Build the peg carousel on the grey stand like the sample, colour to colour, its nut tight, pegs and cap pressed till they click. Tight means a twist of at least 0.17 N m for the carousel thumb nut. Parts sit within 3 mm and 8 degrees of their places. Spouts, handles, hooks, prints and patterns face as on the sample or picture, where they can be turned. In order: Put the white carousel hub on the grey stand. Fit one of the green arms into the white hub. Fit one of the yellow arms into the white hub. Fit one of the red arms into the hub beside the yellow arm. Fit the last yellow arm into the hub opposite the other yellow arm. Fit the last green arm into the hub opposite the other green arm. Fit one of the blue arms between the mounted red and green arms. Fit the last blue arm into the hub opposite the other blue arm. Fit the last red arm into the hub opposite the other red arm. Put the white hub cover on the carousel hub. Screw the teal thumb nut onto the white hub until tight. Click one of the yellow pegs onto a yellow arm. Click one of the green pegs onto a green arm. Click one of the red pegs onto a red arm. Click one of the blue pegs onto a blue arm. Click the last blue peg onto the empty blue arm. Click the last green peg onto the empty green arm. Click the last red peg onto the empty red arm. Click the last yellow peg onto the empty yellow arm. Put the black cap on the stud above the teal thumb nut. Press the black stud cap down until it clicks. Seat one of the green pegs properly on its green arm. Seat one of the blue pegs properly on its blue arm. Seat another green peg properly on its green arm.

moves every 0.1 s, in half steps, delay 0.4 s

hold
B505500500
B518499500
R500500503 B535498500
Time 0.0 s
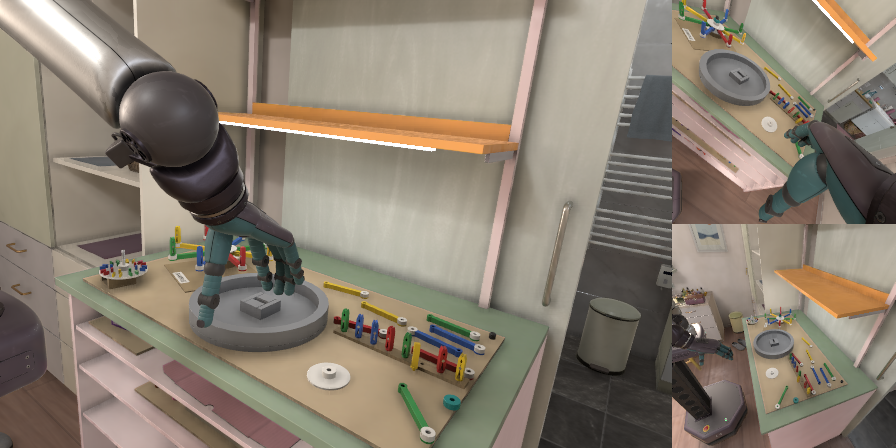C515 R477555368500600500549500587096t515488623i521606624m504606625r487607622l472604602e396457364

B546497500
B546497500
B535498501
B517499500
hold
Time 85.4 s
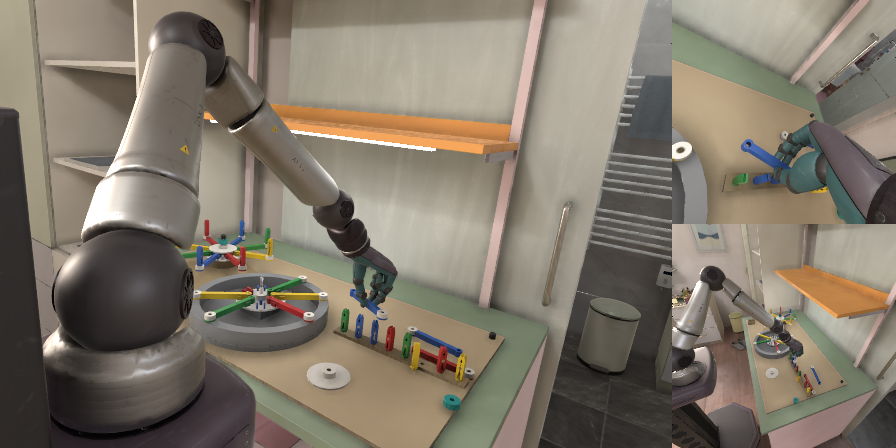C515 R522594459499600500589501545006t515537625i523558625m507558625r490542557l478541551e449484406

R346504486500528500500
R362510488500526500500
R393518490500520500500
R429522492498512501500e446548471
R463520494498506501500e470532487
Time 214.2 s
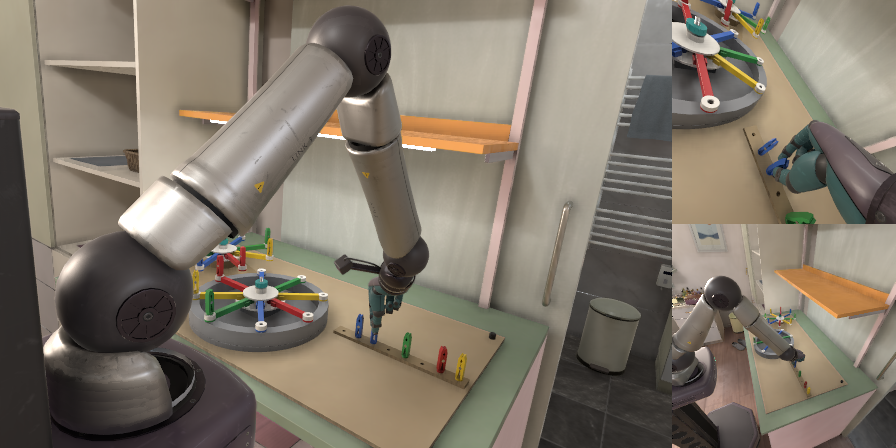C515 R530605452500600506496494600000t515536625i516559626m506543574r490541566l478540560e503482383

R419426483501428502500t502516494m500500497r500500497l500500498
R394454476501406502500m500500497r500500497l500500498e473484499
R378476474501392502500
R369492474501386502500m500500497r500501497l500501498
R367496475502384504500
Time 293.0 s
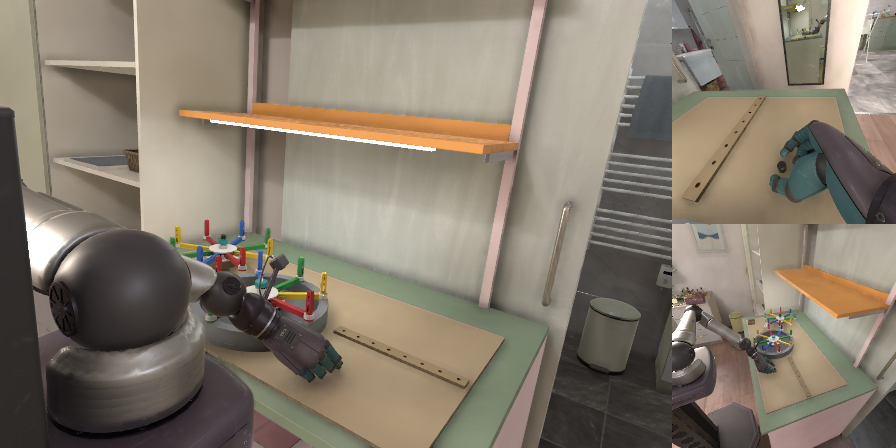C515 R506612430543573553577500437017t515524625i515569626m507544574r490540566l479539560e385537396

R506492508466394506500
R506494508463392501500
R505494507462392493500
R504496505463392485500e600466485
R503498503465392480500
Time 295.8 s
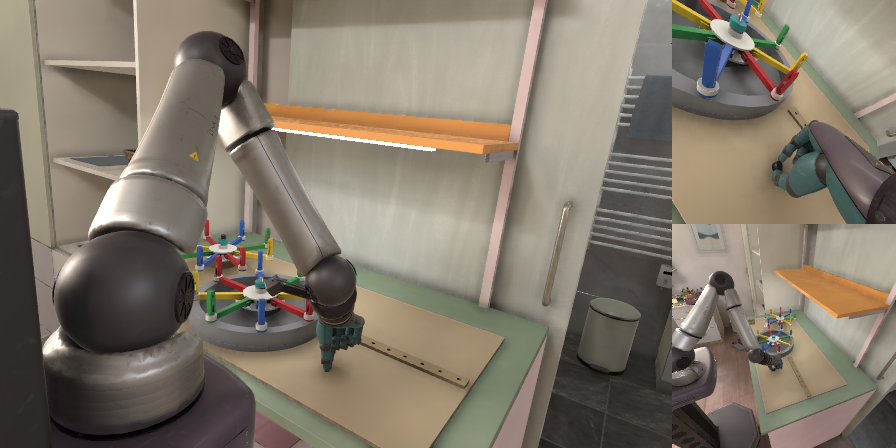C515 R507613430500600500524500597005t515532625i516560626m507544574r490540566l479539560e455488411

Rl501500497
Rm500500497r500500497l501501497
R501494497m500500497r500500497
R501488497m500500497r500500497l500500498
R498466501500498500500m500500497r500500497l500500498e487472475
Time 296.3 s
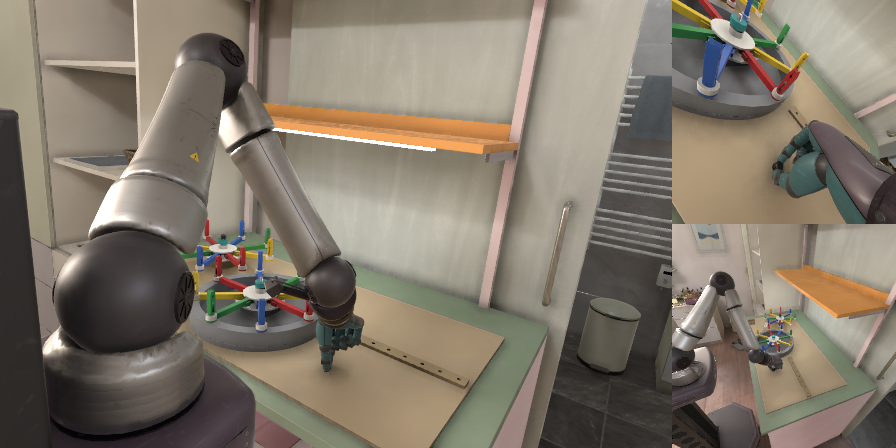C515 R507613430500600500524500597003t515533624i516557626m507544572r490540564l479539558e456489411

R492436508500496500500e478444449
R476406526500492500500t502512497m500500497r500501497l500501498
R458388549500486500500
R435388576500480500500m500500497l500501498
R416400597502474499500r499501498e458438409
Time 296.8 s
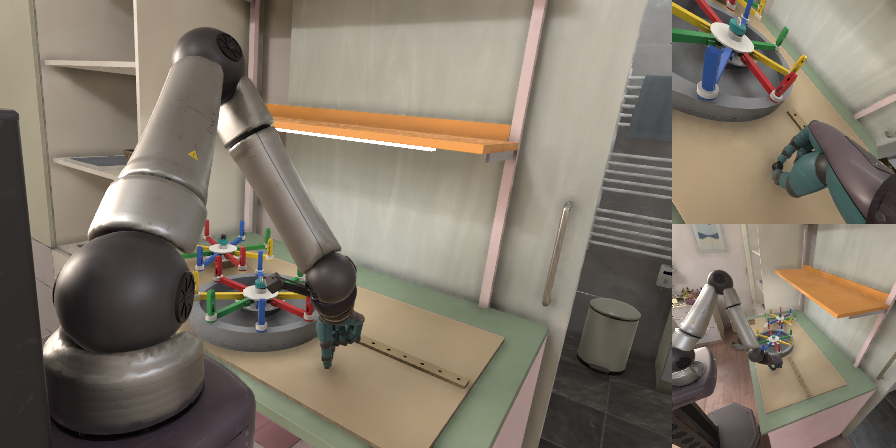C515 R506610430500600500524500597003t515533624i516557626m507544567r490540560l479539554e455487410

R405424613502470499500e459468446
R399454620502468499500m500501498r500501499l500501499e460496487
R396478621500468500500e463516516
R397492619501468502500r500502499e464528533
R401496613501470502500
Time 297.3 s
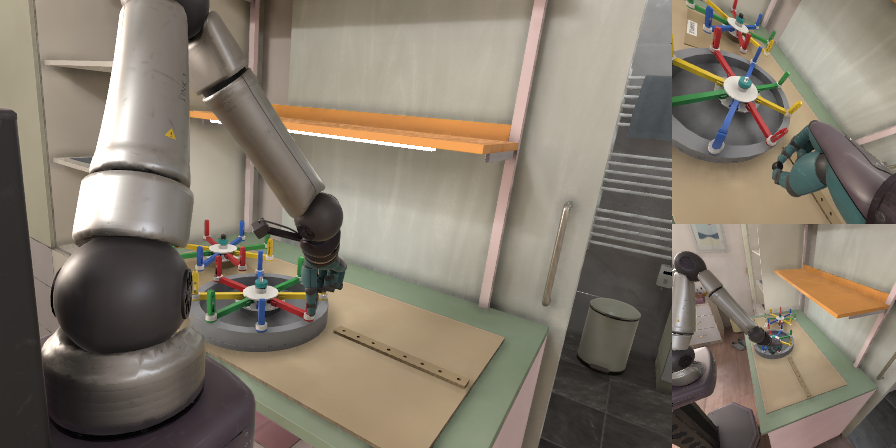C515 R495589444500600500511500599003t515533624i516558626m507544564r490541557l479541552e448471390

R412498599503472501500
R430504576503478501500
R456510550503486501500
R478512525
hold
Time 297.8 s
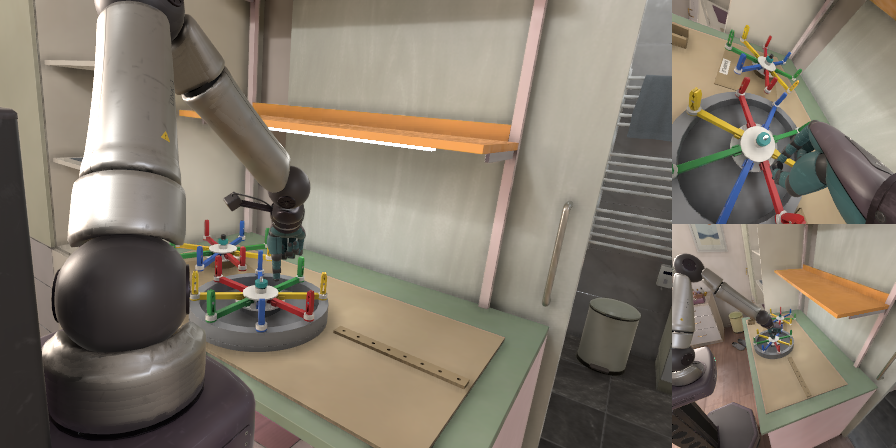C515 R474585469500600500489500599003t515533624i516558626m507545562r490543556l478542551e440473392

hold
hold
hold
hold
hold
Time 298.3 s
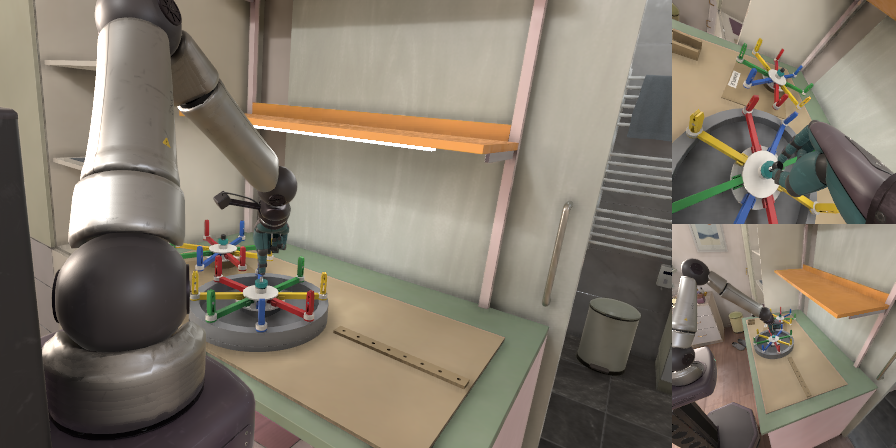C515 R466587478499600501481499598003t515533624i516558626m507545562r490543556l478542551e437477397

hold
R499500498
R500504500497500499500
R500508500
R502510499
R501512497
R501512497
R501514497
R501510497
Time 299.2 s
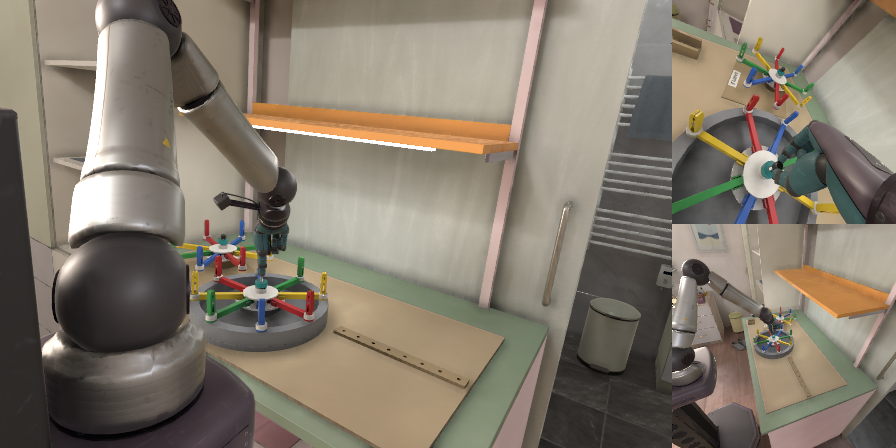C515 R466588478500600500481500598003t515533624i516558626m507545562r490543556l478542551e437478398

hold
hold
hold
Rt501508497i501492497
Rt500502499i500498499
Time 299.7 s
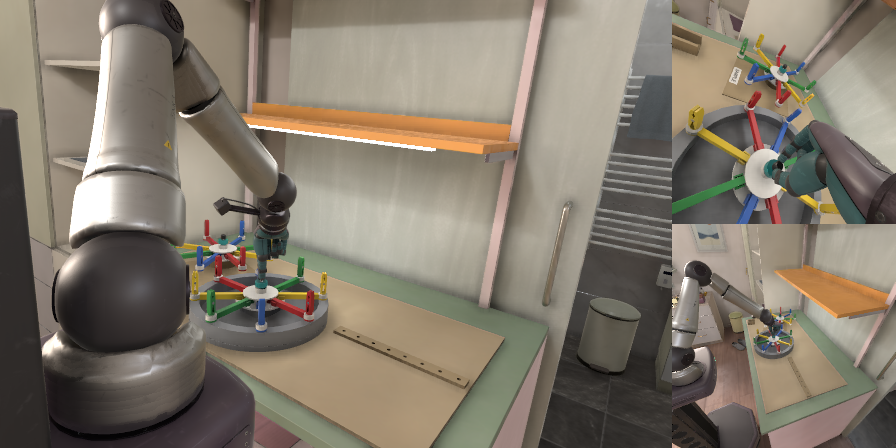C515 R466591478500600500481500598003t515533624i516558626m507545562r490543556l478542551e437479399

Rt500499500i500501500
Rt500497500i500503500
Rt500495500i499506500m500500501
Rt500489500i499512499m500500502r500499502l500499501
Rt500493500i499509500m500499507r500498506l501498505
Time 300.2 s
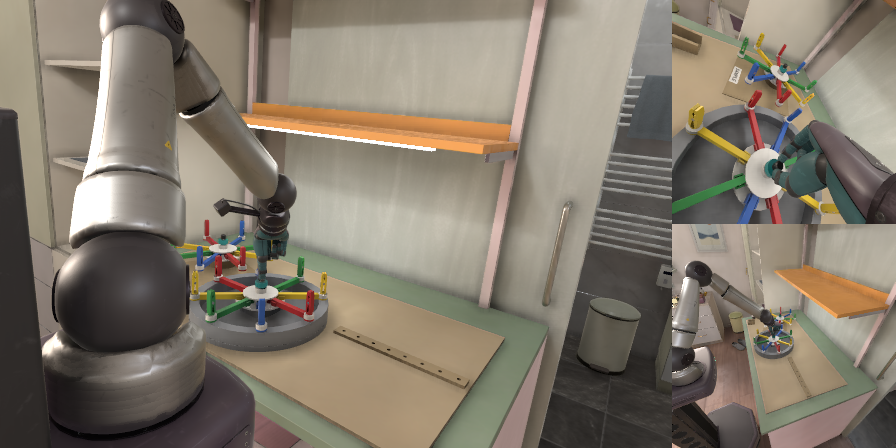C515 R466591478500600500481500598004t515533624i516558626m507545562r490543556l478542551e437479399

Rt500497500m500497506r500498504l500498504
Rm499498508r500498507l501498504
Ri500499500m499500506l501498503
Rm499501504r500499505l501499503
R501496497r500500502
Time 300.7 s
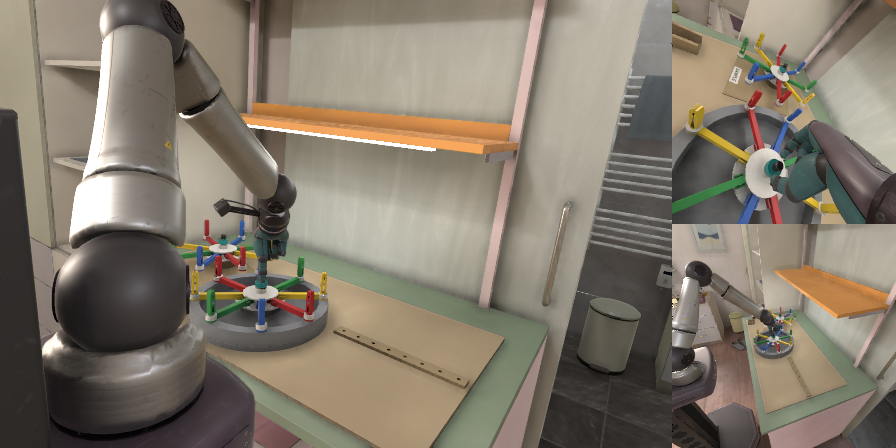C515 R466591478500600500481500598018t515523624i515569625m507545565r490542558l478541552e437479399

R501488497500498500500m500501501
R506470498500492500500r500500501l500501501
R510454498499482498500
R521456498497460497500
R532470497494438496500l500500501
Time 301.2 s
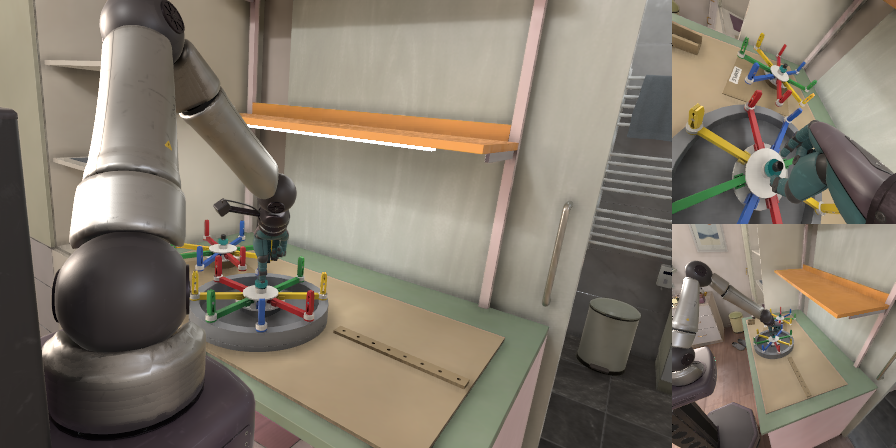C515 R466591478500600500481500598018t515524624i515570626m506543573r490540565l479538558e437479399

R541486495491418493500
R548496495490406491500
R550498494492398491500
R549498492493398490500
R545498494494408492500
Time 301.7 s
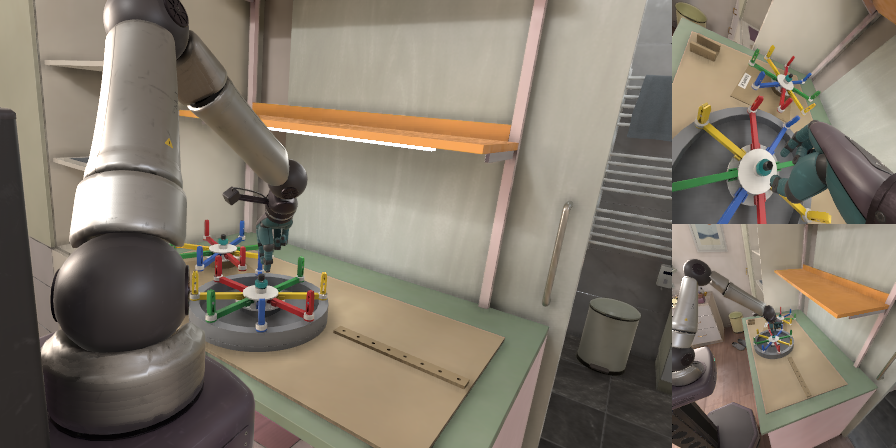C515 R469584478501600498463502593018t515524624i515570626m506544574r490540566l479539559e440478399

R538498492496424491500
R526500495498446494500
R515498495498468496500
hold
R503498497
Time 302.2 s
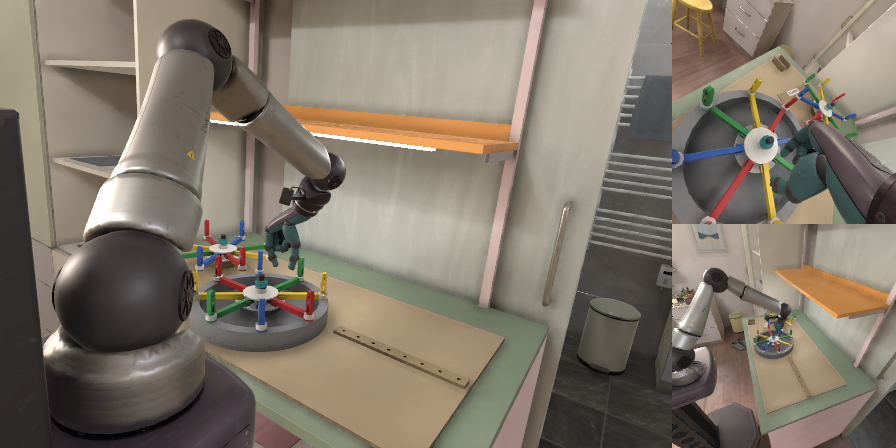C515 R479584477511599497412511547018t515524624i515570626m506544574r490540566l479539560e452486409

hold
hold
Rt501500500i500501500
Rt518508500i500514500m500500508r500500502
Rt542527491i500538495m498512533r499500517l500499507
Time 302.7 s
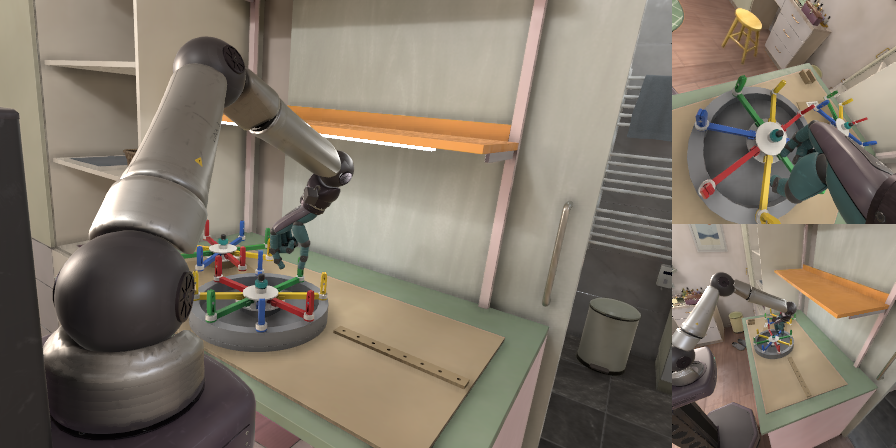C515 R483584477515599498404515524018t515524624i515570626m506544574r490540566l479539560e455490412

Rt550547475i504558483m497556551r496528548l496510532
Rt534560460i509555475m497599527r492580545l486547543
Rt503557456i510532481m500597495r493599516l480579521
Rt487538470i508513490l483573495
Rt494513488i504505496l490538485
Rt496501501i502498502m501492506r501505496l498509493
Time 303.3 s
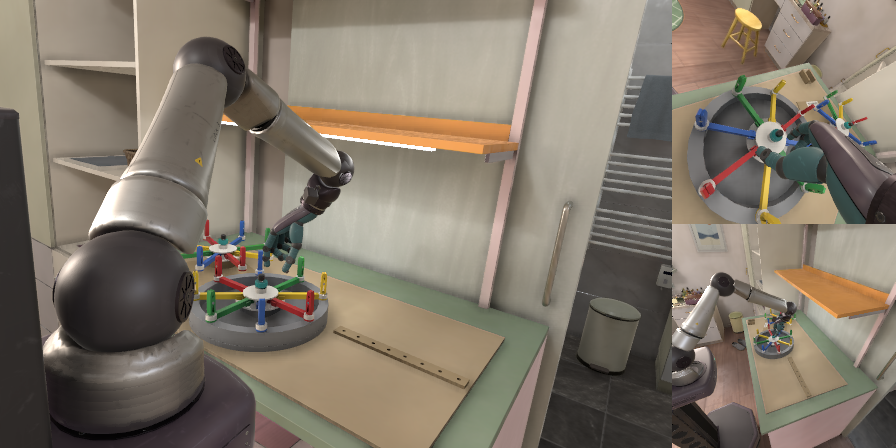C515 R483584477514599498404514524023t563556611i516616618m503572621r489548601l479541580e455490412

Rt495491512i503492507m500441523r502469516l501490507
Rt485485517i503479516m501397497r505417506l510451514
Rt477481515i502475516m501404454r507403465l519422488
Rt479487508m504447439r506433440l517433458
Rt487492502m502488463r503477452l514468453
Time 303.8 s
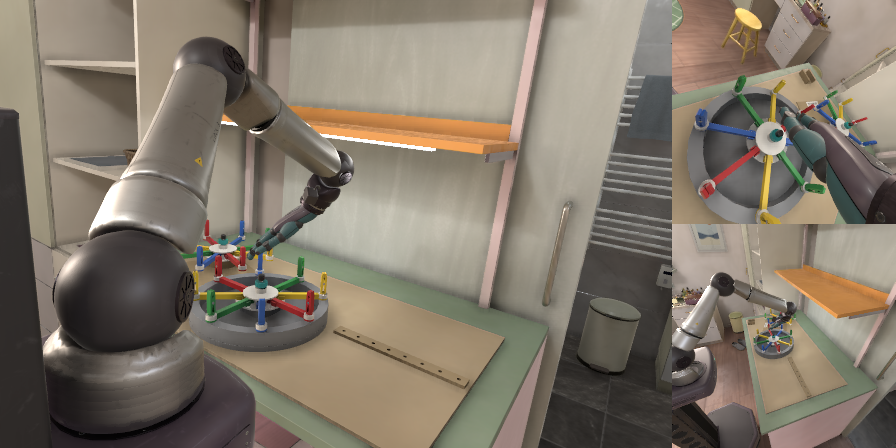C515 R482584477514599498404514524027t561600577i526637603m504645610r483638604l457618590e455490412

Rt495497499i500496502m499500487l505496475
Rt499497501m500500495r500501494l501500494
R501502497r500501496l500501496
R503510497t500498501
R503518497502500499500t499499500l500500498
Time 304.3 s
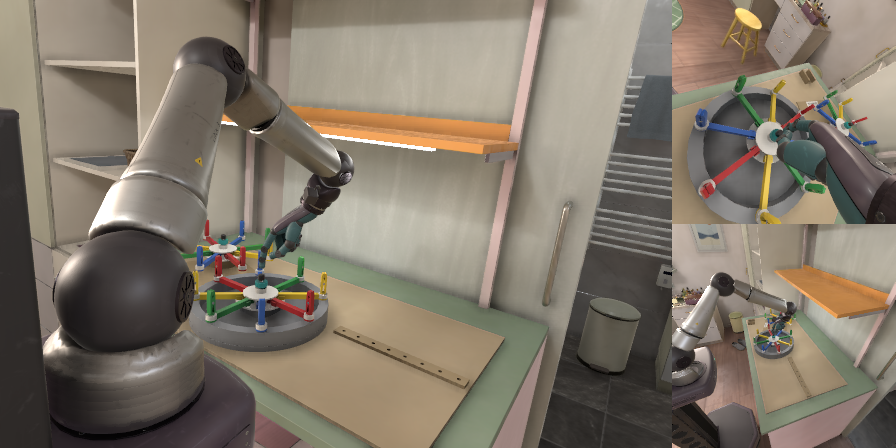C515 R483584477514599498404514524000t534580594i529611621m506540568r490536564l478537560e455490412

R502522495l500500499
R502520495
R504518494
R505516496
hold
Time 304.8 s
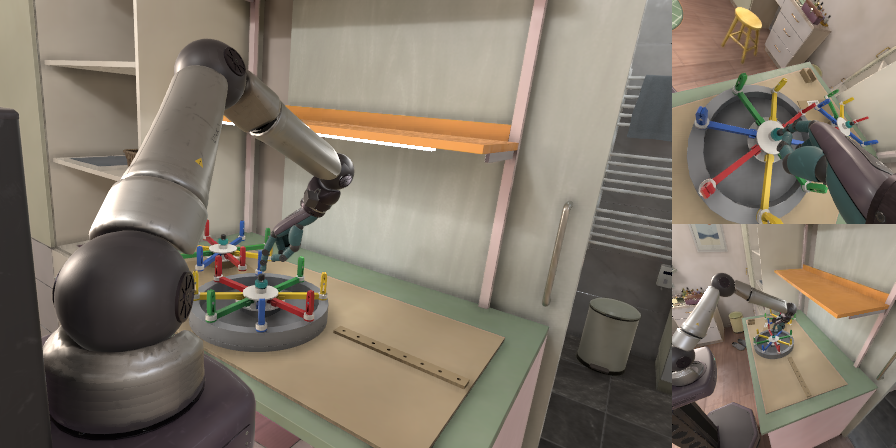C515 R483586477515599499404515524000t533578594i529610622m506540564r490537559l478537555e455491412

hold
R500512496
hold
Ri500497501
Ri500497501
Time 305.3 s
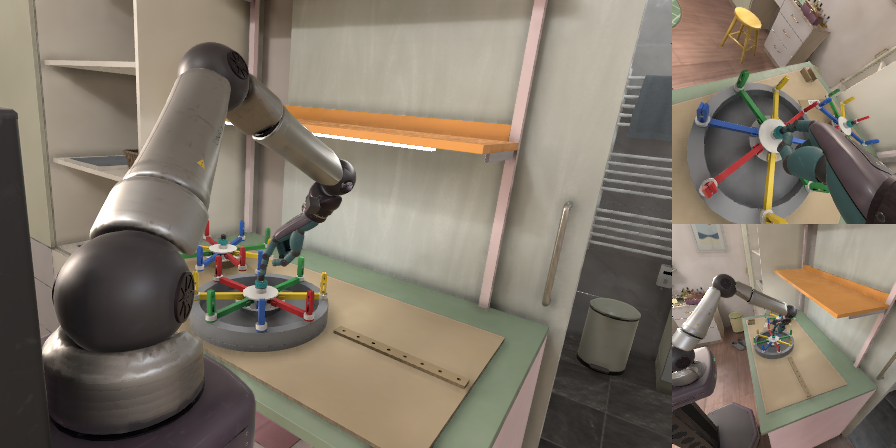C515 R483588477513599499404513524000t533578594i529612621m506540564r490537559l478538554e456492413

R500514496i500496501
R502518495
R502522495i500496501
R504524494i500495502
R502524495i500495502
Ri500495502
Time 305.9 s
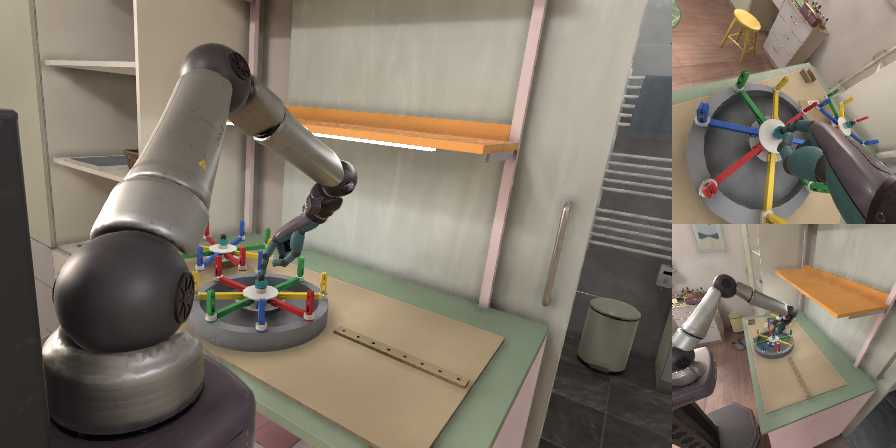C515 R483588477512599500404512524000t533578594i529612621m506540564r490537559l478538554e456492413

R500522496
hold
hold
R498520496496498486500i500493503
R498520496495498483500
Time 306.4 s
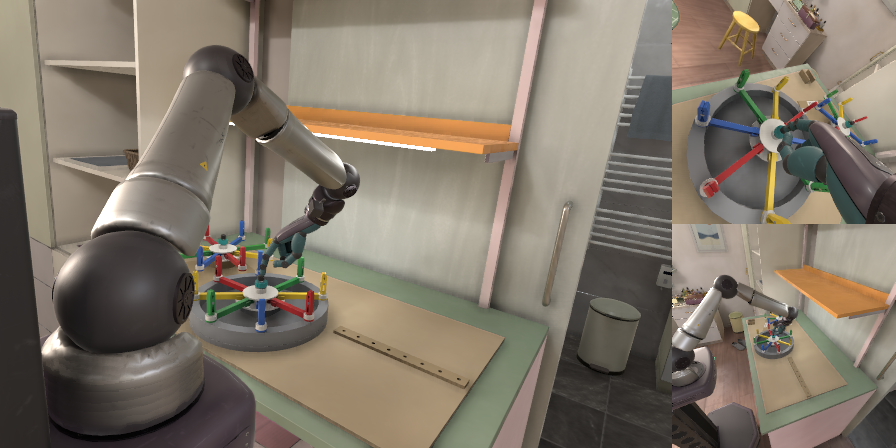C515 R484589476510599500404510524000t533578594i529614619m506540564r490537559l478538554e458492414

R497520497496500480500i500492504
R498522494495500478500i500491504
R498526494496500480500i500490505
R500526496496500480500i500487505
R500528496
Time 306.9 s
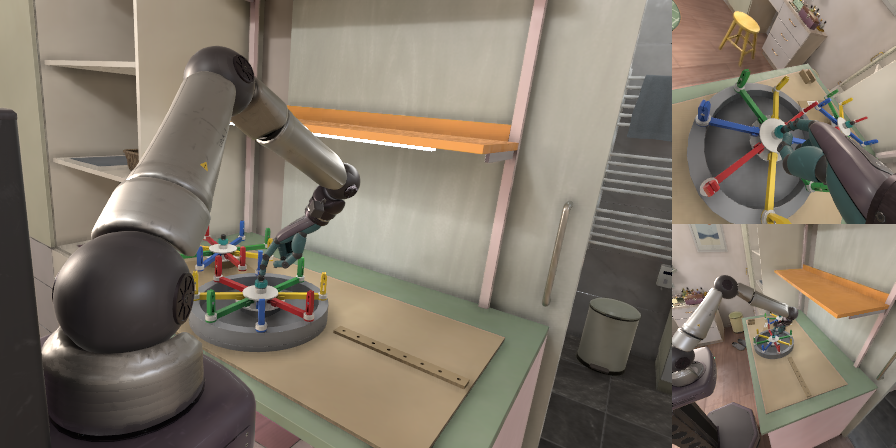C515 R484589476511599500403511524000t533578594i529615619m506540564r490537559l478538554e457493414

Ri500483506
Ri500483506
hold
Ri500483506
Ri500483506
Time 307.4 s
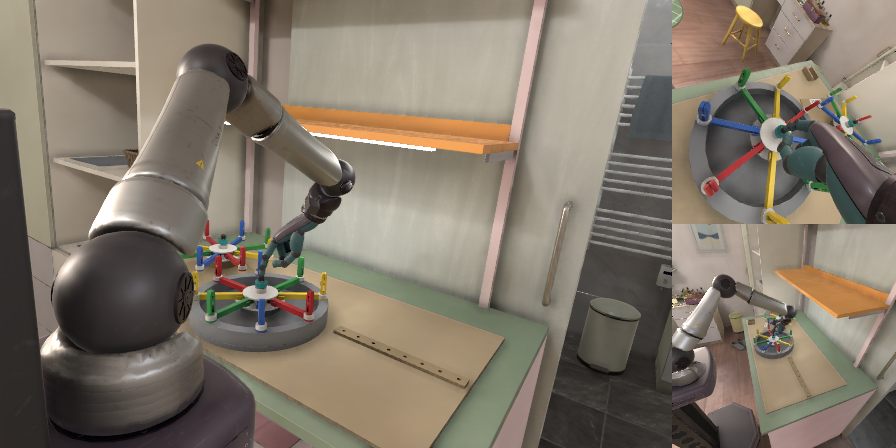C515 R483588476515599499404515524000t533578594i529615619m506540564r490537559l478538554e455492414

R504530494496500486500i500482506
R506532493497500488500
R508534494499500492500
R510536493499498494500
R512536493498498496500i499482505
R511536491498500494500i499481505
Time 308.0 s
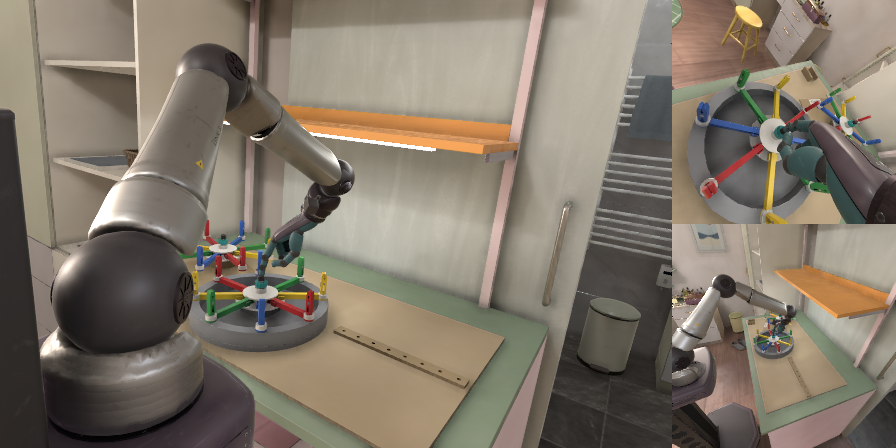C515 R483588477514599499404514524000t533578594i529614620m506540564r490537559l478538554e455492414

R509536492499500492500
Ri499478506
Ri499476506
hold
Ri498475506
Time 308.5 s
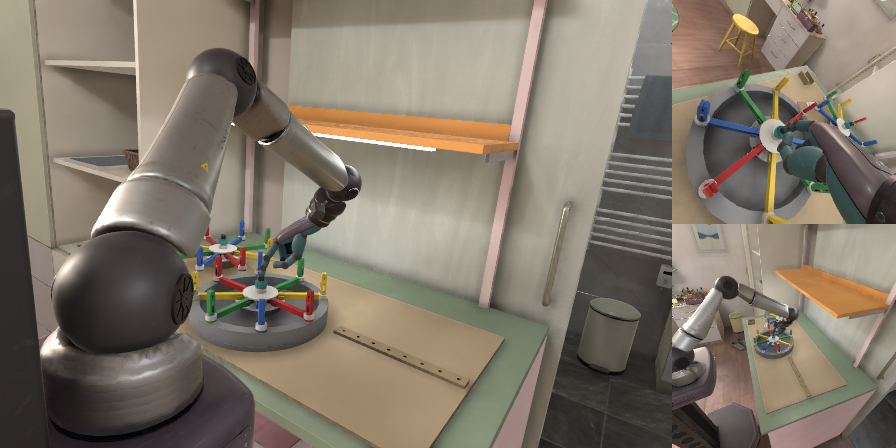C515 R484589476508600500403507524000t533578594i529615620m506540564r490537559l478538554e459493414

hold
R507528495
R507522495
R507516495i499475507
R505506496i499474507
R505496496
R505488496i498473506
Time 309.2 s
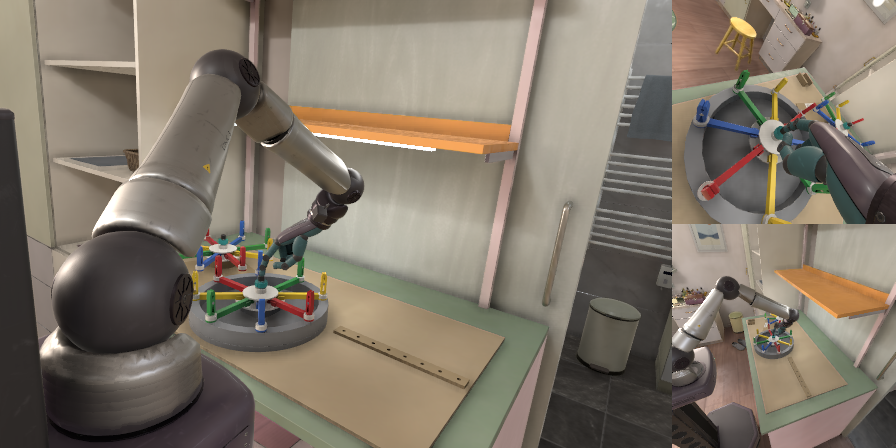C515 R484590476505600501403505524000t533578594i529614619m506540564r490537559l478538554e460494414

R507478495
R505462496i497480503
R498442496i500508499
R498438496i501515498
R501446497i501516497
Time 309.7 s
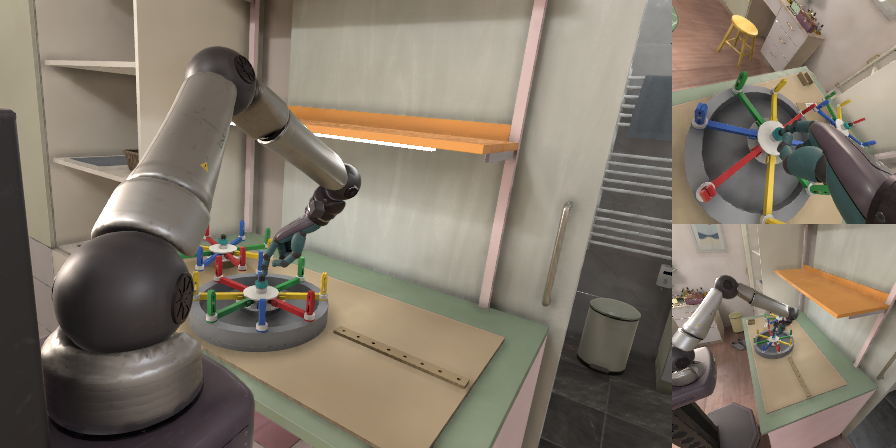C515 R483588477508600500403508524000t533578594i529603624m506540564r490537559l478538554e458492414

R501462497i501512497
R501474497i501510497
hold
hold
R501498497
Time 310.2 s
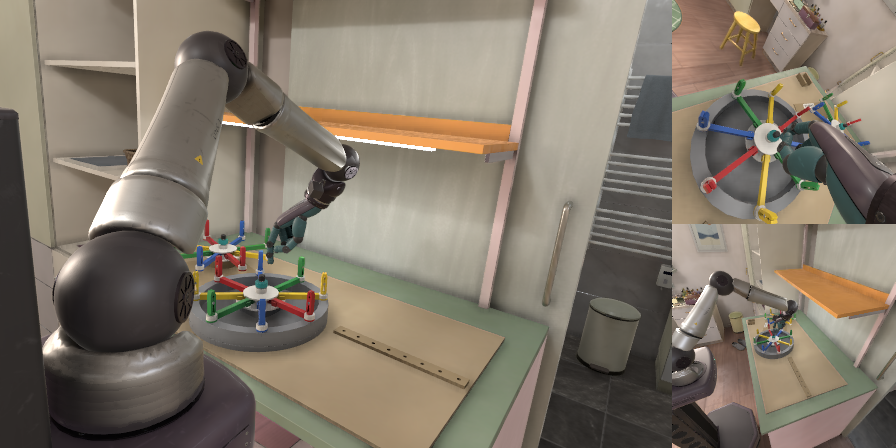C515 R484579476513599500404512524000t533578594i528600625m506540564r490537559l478538554e456488410

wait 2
Rt500499502i499500500
Rt499485515i496499501m500501502
Rt494456531i491498502m500501505r500501501l500500501
Rt489428529i491496502m500502507r500501503l501501503
Rt486427515i491496502m501501506r500502506
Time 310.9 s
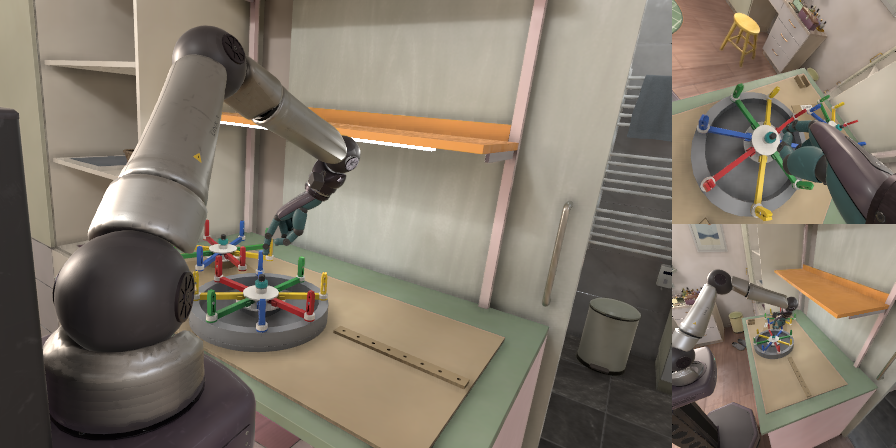C515 R484576476513599500404513524000t533578594i529610622m506540564r490537559l478538554e455487409

Rt487449500i494497501m500502505l501501504
Rt492474495m500502504
hold
Rr500501501
Rt499506501i499496501l500500501
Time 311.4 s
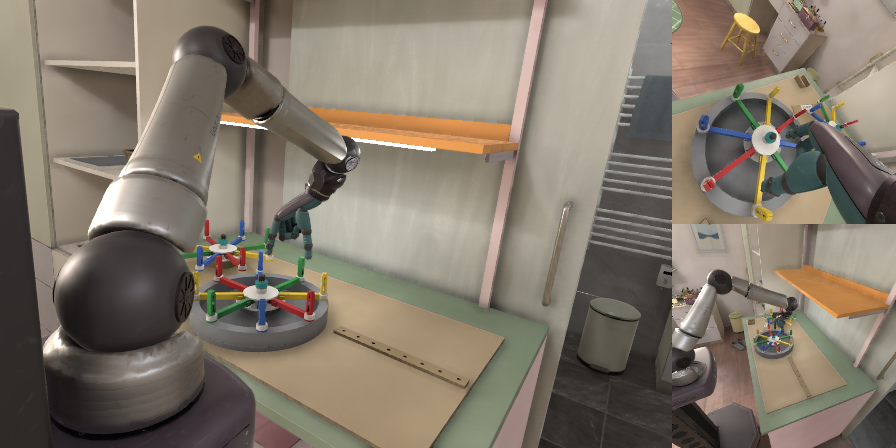C515 R484576476513599500404513524054t521505627i518607624m506542571r490539563l479538557e455487409

Ri500493502
Rt500512503i500489503m500500498r500501499l500501499
Rt500504501i500496501m500500499r499500500l500501500
Rt500506501i500494501m500500499r500500499l500500499
Rt500508501i500492501m500500497r500500497l500500497
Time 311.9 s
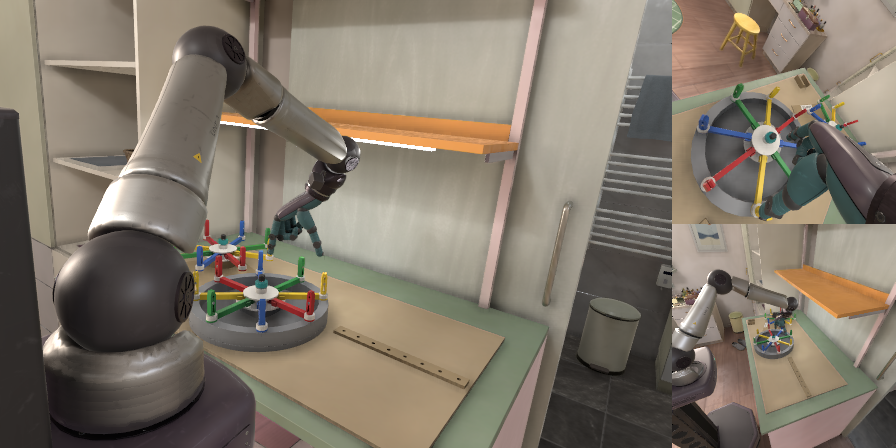C515 R484576476513599500404513524067t515491624i515603624m506544574r490540566l479539559e455487409

Rt500509501i500491501l501500497
Rt500494499i500506499m500500502r500500502l501500501
Ri500509498r500500502l500500502
Rm500500503
Rt500502499i500498499r500500501l500500501
